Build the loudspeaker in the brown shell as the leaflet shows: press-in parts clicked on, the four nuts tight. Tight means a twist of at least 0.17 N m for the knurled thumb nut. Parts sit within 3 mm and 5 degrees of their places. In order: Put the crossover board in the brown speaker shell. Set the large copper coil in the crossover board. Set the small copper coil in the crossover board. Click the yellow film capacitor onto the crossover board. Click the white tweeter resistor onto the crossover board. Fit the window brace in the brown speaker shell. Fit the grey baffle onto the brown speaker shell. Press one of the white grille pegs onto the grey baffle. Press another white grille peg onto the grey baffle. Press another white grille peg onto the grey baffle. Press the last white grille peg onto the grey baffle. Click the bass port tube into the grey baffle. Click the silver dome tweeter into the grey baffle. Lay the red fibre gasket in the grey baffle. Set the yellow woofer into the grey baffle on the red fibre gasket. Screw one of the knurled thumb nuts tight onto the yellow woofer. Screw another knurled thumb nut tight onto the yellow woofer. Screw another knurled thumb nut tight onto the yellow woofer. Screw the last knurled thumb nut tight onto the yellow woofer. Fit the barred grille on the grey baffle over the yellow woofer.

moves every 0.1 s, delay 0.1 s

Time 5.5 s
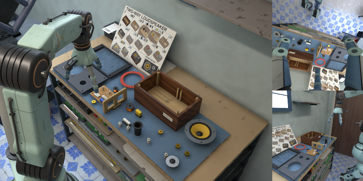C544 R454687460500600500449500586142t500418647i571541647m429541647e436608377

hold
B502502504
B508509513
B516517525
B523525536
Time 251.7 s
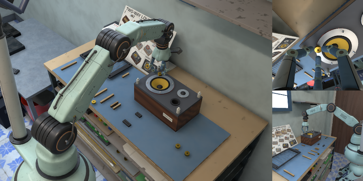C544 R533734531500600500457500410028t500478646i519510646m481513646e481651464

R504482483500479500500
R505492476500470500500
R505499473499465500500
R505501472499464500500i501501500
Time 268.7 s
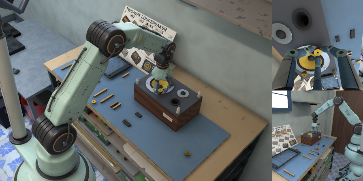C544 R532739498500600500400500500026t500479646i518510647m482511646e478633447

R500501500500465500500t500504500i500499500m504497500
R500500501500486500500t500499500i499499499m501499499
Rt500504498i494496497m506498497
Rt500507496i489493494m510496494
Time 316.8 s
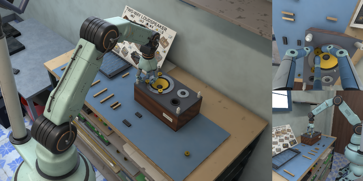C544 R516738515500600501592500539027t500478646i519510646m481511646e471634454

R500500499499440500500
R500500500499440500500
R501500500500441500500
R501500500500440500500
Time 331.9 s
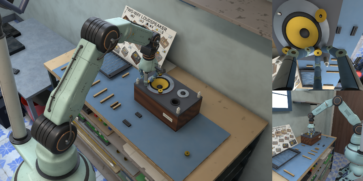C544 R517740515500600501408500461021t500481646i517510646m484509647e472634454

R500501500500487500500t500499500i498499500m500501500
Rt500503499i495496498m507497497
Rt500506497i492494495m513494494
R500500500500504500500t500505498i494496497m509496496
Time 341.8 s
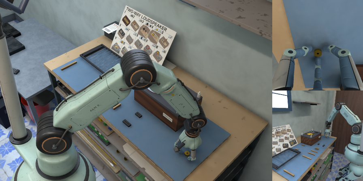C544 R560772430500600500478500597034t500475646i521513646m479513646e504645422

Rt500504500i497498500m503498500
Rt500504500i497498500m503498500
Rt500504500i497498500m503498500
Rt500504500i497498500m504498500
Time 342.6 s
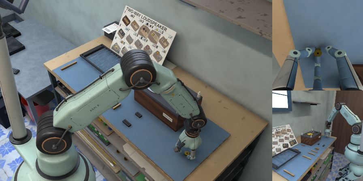C544 R560772430500600500478500597020t500483647i516509647m484509647e504645422

Ri491495495
Rt500507497m508495496
hold
hold
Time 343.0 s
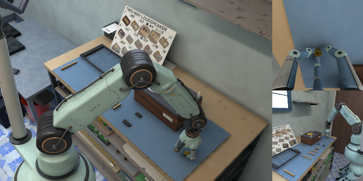C544 R560772430500600500478500597017t500484646i515509646m485508646e504645422

R500486500
R500471500
R500458500
R501452500
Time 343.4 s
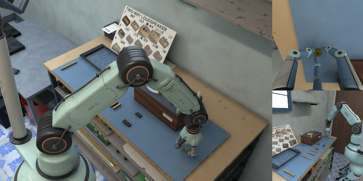C544 R560764430500600500478500597017t500484646i515509646m485508646e501642422

R501448501500499500500
R500448503500497501500t500508496i489494495m510495495
R499453511500493501500t500509495i488493494m511494494
R498462521500488500500t500510495m512494494
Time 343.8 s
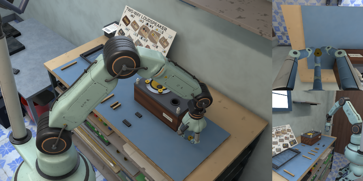C544 R560742431500600500474500597017t500484646i515509646m485508646e491631420

R496473533500481500500t500509496i487493493
R494483544500474501500
R494490550500471501500
R494494552501470500500
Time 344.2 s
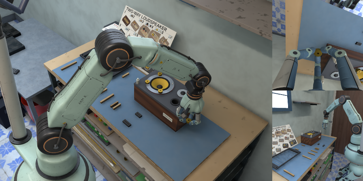C544 R558731446500600499446500584017t500485646i515509646m486508646e485628424

R493496553501468500500
R493496553501468500500
R493497553501469500500
R493496553501469500500
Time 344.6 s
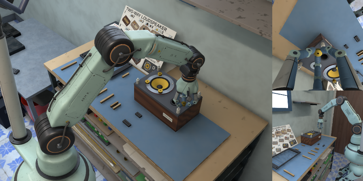C544 R555729469500600500413500550017t500485646i515509646m486508646e485631433

R493496552500469500500
R493496552501469500500
R492497553501469500500
R493497552501469500500
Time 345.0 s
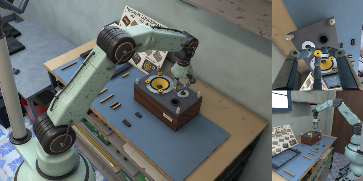C544 R552727492500600500400500505017t500485646i515509646m486508646e486637443

R494498550501471500500
R494503544501474500500
R496516528500483500500
R498526512500492500500
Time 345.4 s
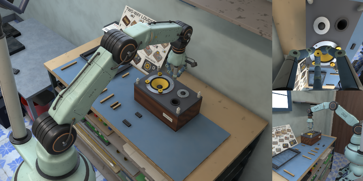C544 R549728512500600500407500464017t500485646i515509646m486508646e487646454

R500521503
R500511500
hold
R500501500
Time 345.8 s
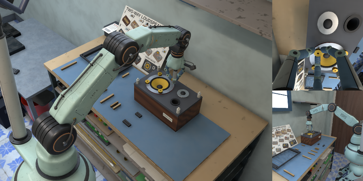C544 R549735514500600500408499461017t500485646i515509646m486508646e488651457

hold
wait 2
R499501499501500500500
R498503499
R498507499
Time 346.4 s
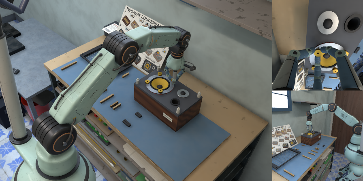C544 R549736514500600500408500461017t500485646i515509646m486508646e488650457

R499511500
R500509500
R500505500
R500502500500500499500
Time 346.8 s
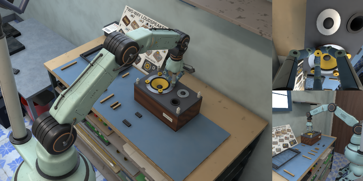C544 R548740514500600501408500461017t500485646i515509646m485508646e488651457

hold
hold
R500499499500525500500
R500497499500549501500
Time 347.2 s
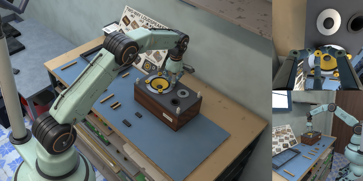C544 R548740514501600501406501465017t500485646i515509646m486508646e488651457

R500498499500558501500
R500498499500558500500
R500498499500558500500
R499498499500560500500
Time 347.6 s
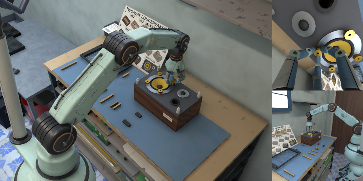C544 R548739514500600500407500537017t500485646i515508646m485508646e488651457

R499498499500559501500
R499498499500558501500
R499498500500559500500
R499498500500559500500
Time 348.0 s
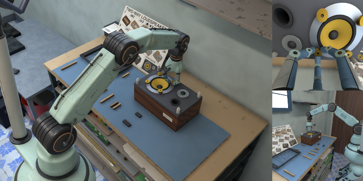C544 R548739513500600500469500595017t500485646i515508646m486509646e488650457

R499498500500558500500
R499498500500559501500
R499498501500560501500
R499498501500559500500
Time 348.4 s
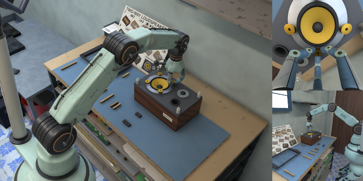C544 R548739513500600500563500578017t500485646i515508646m486509646e488650457

R499498501500559500500
R499498501501559500500
R500498501500559500500
R500498501500558500500
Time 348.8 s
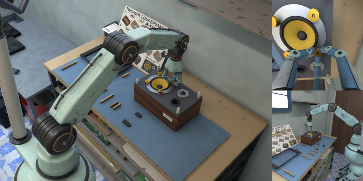C544 R548739514500600501600500501017t500485646i515508646m485508646e488650457

R500498501500558500500i487494494m511493494
R500498501500559500500
R501498501500559500500
R501498501500559500500
